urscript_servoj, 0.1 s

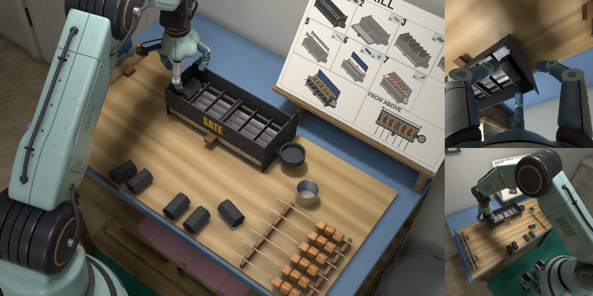R joints -16 43 82 -3 45 -9, 562 167 123, 5 1 -100, 88 46 5, 74, tips 0 -45 146, 35 20 145, -43 25 146. Torso joints 282. Base. Camera -260 -525 1242, 49 34 -80, 58 -82 0
servoj([-0.2820, 0.7530, 1.4249, -0.0585, 0.7834, -0.1647])
rq_move(122)
set_thumb([0.000, -0.045, 0.146])
set_index([0.035, 0.020, 0.145])
set_middle([-0.043, 0.025, 0.146])
set_torso([0.282])
set_base([0.000, 0.000, 0.0000])

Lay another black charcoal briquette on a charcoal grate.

servoj([-0.2558, 0.6863, 1.4869, -0.0390, 0.7895, -0.2127])
rq_move(118)
set_thumb([0.000, -0.047, 0.146])
set_index([0.040, 0.023, 0.146])
set_middle([-0.040, 0.023, 0.146])
